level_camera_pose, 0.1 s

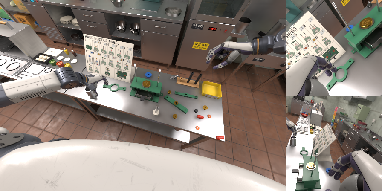R 327 357 401, -44 90 -8, -66 -26 70, 26, tips 15 26 124, 24 67 125, 7 67 125, -10 40 66, -21 39 60. L -253 538 387, 0 100 0, -43 0 -90, 72, tips 15 -3 125, 24 -90 126, 6 -90 126, -10 -40 66, -22 -39 60. Base. Head 9 58. Camera 1502, 0 85 53, 100 0 0
R582589350456590492434474570026t500500500i500500500m500500500r500500500l500500500 L437635347500600500457500410072t500500500i500500500m500500500r500500500l500500500 B500500500 E500500

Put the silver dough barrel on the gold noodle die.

R582589350457590492434474570027 L422637352500600500463500407072i500501500
